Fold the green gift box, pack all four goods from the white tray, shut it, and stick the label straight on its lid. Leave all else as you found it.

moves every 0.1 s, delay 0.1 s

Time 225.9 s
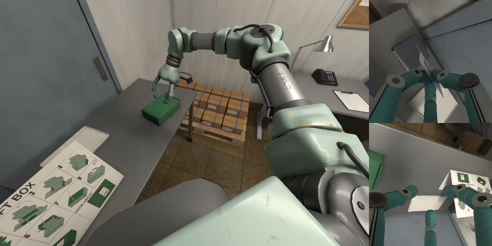C548 R477597376466591474453460421044t500470647i526515647m474515647e554535349 L312603273444580523426440530000t500508644i505497643m493496643e364553191

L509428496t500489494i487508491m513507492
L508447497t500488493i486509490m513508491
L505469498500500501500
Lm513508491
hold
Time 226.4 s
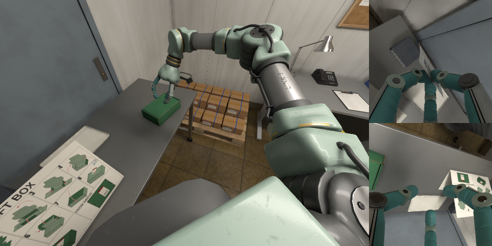C548 R477597376466591474453460421044t500470647i526515647m474515647e553535349 L314585272443579524427439530000t500508644i505497643m494496643e365550191

hold
hold
R504499498500501500500 L523498510500503500500
R506499498500502500500 L545498520501506501500
R508499498 L564499530501508501500e498492515
